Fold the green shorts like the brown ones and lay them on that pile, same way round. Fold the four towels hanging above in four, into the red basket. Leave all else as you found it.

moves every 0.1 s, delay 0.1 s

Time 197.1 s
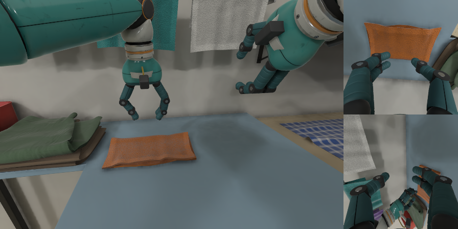C523 R536512335486550585509586451050t500466645i512533646m488533647e618480275 L481541350500598518401503483045t500532646i512470647m488470647e447497275 E492523

R500531501e501532512 L500533498498500500500e491544509
R500526501e502532511 L500526501e489543510
R500519500e502529510 L499518502e490536510
R500515499e501531508 L500513501501500500500e492532510
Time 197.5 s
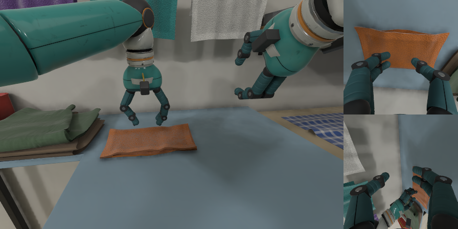C523 R536515336486553584509585448050t500466645i512533646m488533647e619481279 L481544350500599515401503483045t500532646i512470647m488470647e444502278 E492523

R493529492499496494500e489584501 L499511501502500500500e493530509
R507537491498496483500e476632482 L500506502e494525509
R532499507505503484500e460631468 L499498502501499500500e496515508
R512476509505505507500e418618466 L500494501501500500500
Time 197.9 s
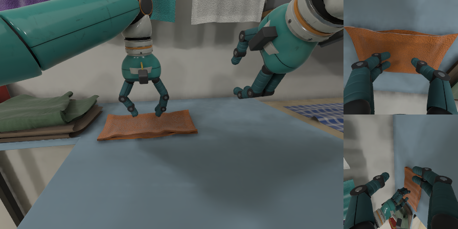C523 R537513335490555583523583448050t500466645i512533646m488533647e609515276 L481536352500599517401503483045t500532646i512470647m488470647e440503284 E492523

R487486500500503517500e424572478
R484501498498501512500e455534486
R494503500
R500502500
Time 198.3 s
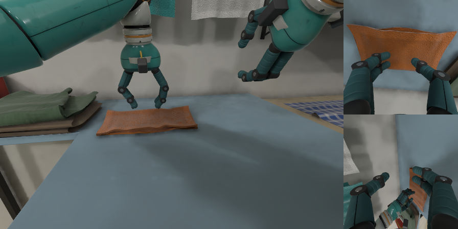C523 R536505337486551585509586450050t500466645i512533646m488533647e590533270 L481534352500598518401503484045t500532646i512470647m488470647e440502284 E492523

L501503502
L500506505
L500509507499500500500
L500510507
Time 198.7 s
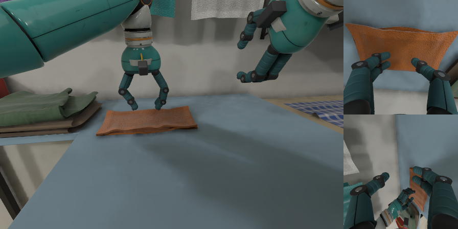C523 R536506337486551585509586450050t500466645i512533646m488533647e590533270 L481535354500598518401503484045t500532646i512470647m488470647e441501285 E492523

L500511506499500501500
L500513505499500501500
L500513504499500500500
L500513503499500499500
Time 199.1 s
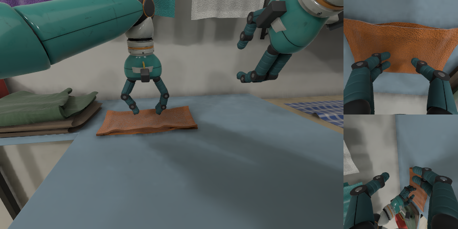C523 R536506337486551585509586450050t500466645i512533646m488533647e590533270 L480540356499599516401502483045t500532646i512470647m488470647e443501285 E492523

L500512501
L501510500499500500500
L500506500
hold
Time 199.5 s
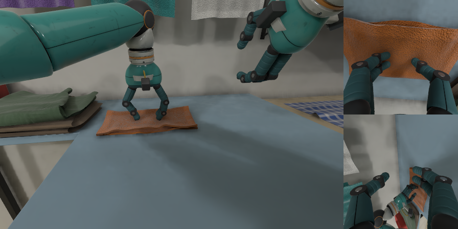C523 R536506337486550585509586450050t500466645i512533646m488533647e590533270 L480544357500599514401502483045t500532646i512470647m488470647e444501285 E492523

Li500499500
Lt500499500
hold
hold
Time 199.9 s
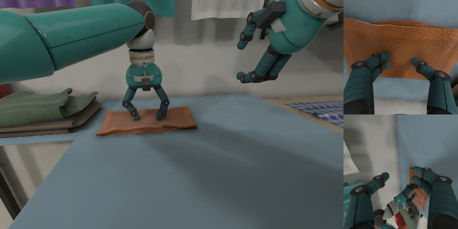C523 R536506337486551585509586450050t500466645i512533646m488533647e590533270 L480544357500599514401502483045t500532646i512470646m488470647e444501285 E492523

hold
hold
hold
Lt500499500
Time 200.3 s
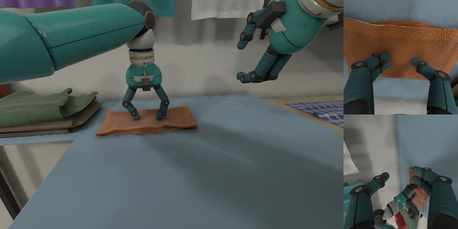C523 R536506337486551585509586450050t500466645i512533646m488533647e590533270 L480544357500599514401502483045t500532645i512470646m488470647e444501285 E492523

L500504500
hold
L500503500
Li500499501
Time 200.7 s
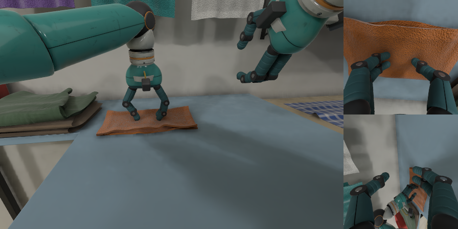C523 R536506337486551585509586450050t500466645i512533646m488533647e590533270 L480544357500599514401502483045t500532645i512470646m488470647e444501285 E492523

hold
hold
hold
Lt500498500i500498500
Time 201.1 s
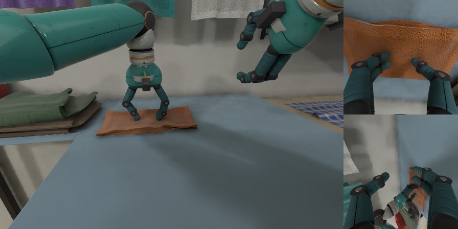C523 R536506337486551585509586450050t500466645i512533646m488533647e590533270 L480544357500599514401502483045t500532645i512470647m488470647e444501285 E492523

hold
hold
Lt500495500i500504500m500505500
hold
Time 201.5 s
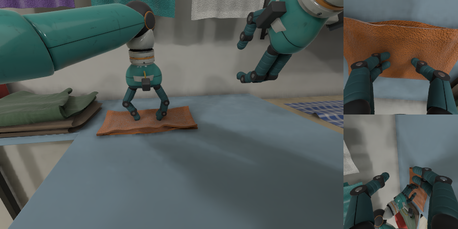C523 R536506337486551585509586450050t500466645i512533646m488533647e590533270 L480544357500599514401502483045t500531645i512470646m488470647e444501285 E492523

L500504500t500495500i500505500m500506500
Lt500495500i500505500m500506500
Lt500495500m500506500
Lt500495500i500504500m500506500
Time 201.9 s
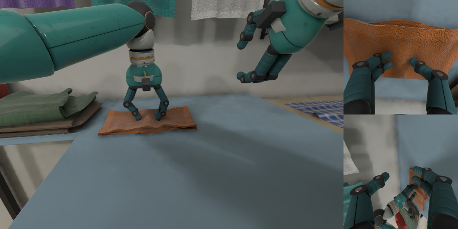C523 R536506337486551585509586450050t500466645i512533646m488533647e590533270 L480544357500599515401502483036t500527645i512473646m488475647e444501285 E492523

Lt500495500i500504500m500506499
Lt500495500i500504500m500506499
Lt500495500i500504500m500506499
L500503499t500495500i500504500m500505500
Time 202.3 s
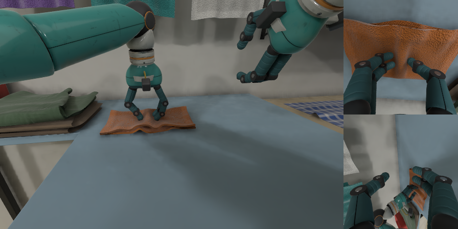C523 R536506337486551585509586450050t500466645i512533646m488533647e590533270 L480544357500599515401502483025t500522645i512477646m488482647e444501285 E492523

Lt500495500i500504500m500505500
L499504500t500495500i500504500m500504500
Lt500495500i500504500m500505500
Lt500495500i500504500m500505500
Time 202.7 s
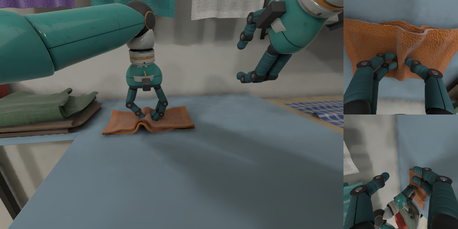C523 R536506337486551585509586450050t500466645i512533646m488533647e590533270 L481544357500599515401502483017t500517645i512480646m488486647e444501285 E492523

Lt500495500i500504500m500505500
Lt500499500m500506500
Li500505500m500507499
Lm500508499
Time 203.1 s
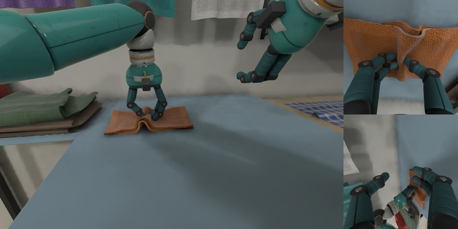C523 R536506337486551585509586450050t500466645i512533646m488533647e590533270 L481544357500599515401502483013t500515646i512482646m488488648e444501285 E492523

L499503499i500505500m500506498
Li500505500m500503498
Li500506500
L498504500i500506500
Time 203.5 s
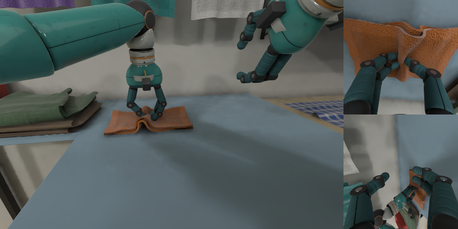C523 R536506337486551585509586450050t500466645i512533646m488533647e590533270 L481544357500599515401502484012t500516646i512485647m488490648e444501285 E492523

Li500507499
Lt500496498i500504498m500504498
Lt500484494i500512495m500513495
L499504499t500474487i500519491m500520490
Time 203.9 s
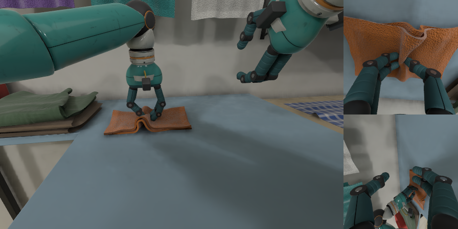C523 R536506337486551585509586450050t500466645i512533646m488533647e590533270 L481544357500599515401502484010t500516646i512488647m488490647e444501285 E492523

Lt500471484i500522489m500524488
L499504499
hold
hold
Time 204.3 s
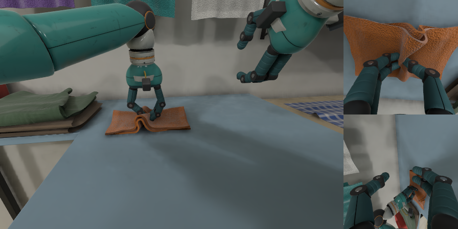C523 R536506337486551585509586450050t500466645i512533646m488533647e590533270 L481544357500599515401502483004t500512645i512491646m488492646e444501285 E492523

hold
hold
hold
L499504500
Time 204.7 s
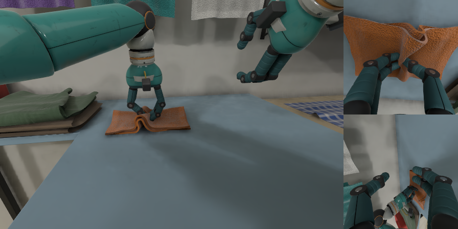C523 R536506337486551585509586450050t500466645i512533646m488533647e590533270 L481544357500599515401502483004t500512645i512491646m488492646e444501285 E492523

hold
hold
hold
hold
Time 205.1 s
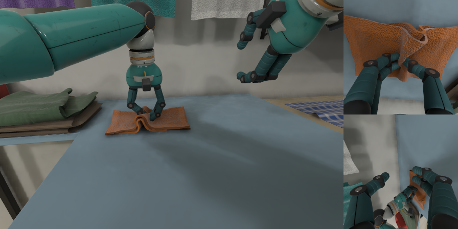C523 R536506337486551585509586450050t500466645i512533646m488533647e590533270 L481544357500599515401502483004t500512644i512491646m488492646e444501285 E492523

hold
hold
hold
hold
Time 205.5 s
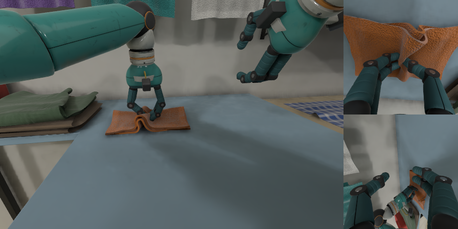C523 R536506337486551585509586450050t500466645i512533646m488533647e590533270 L481544357500599515401502483004t500512644i512491646m488492646e444501285 E492523

hold
hold
hold
hold
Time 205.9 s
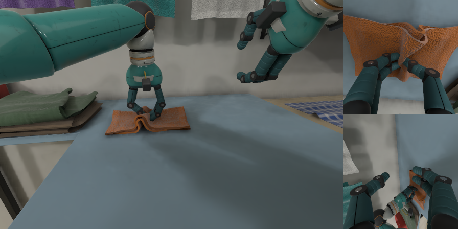C523 R536506337486551585509586450050t500466645i512533646m488533647e590533270 L481544357500599515401502483004t500512644i512491646m488492646e444501285 E492523

R500499502501500500500 L499501499
R500499503 L499497499
R500498503501500500500 L499494500
R499497503 L499491500500500501500
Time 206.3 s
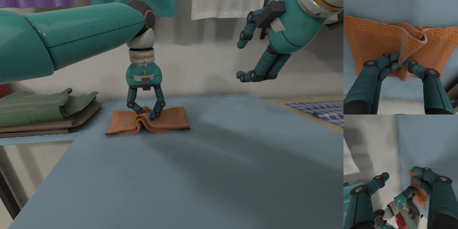C523 R536505338486550586509587451050t500466645i512533646m488533647e590533271 L481543357500599514401502483003t500512644i512491646m488492646e444501285 E492523

R499497503502500500500 L500490500
R499498504 L500489500
R500497504502500501500 L500488500
R499496504502500501500 L500487500500500501500
